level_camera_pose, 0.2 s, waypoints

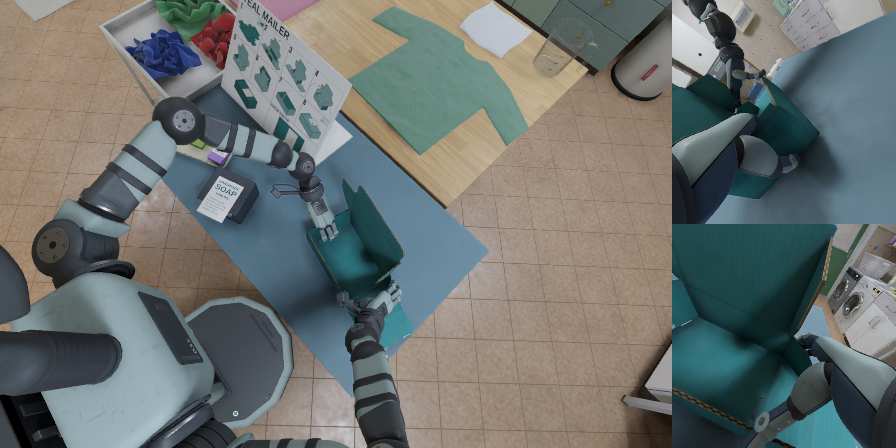R 134 901 133, -26 88 39, 91 9 41, 81, tips 14 -30 89, 18 110 89, 3 111 91, -11 111 88. L 12 939 314, 9 99 -14, -49 16 86, 22, tips 13 -32 104, 18 -67 105, 3 -67 105, -10 -67 102. Base. Camera 1814, 5 94 33, 100 -6 0
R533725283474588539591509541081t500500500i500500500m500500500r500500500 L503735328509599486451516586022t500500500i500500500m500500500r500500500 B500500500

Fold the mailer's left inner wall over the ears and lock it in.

R533726283474588540591508541081t500501501i498495503m500499501r500499501 L502736328508599487451515586007t500497499i500503500m501502500r499502500
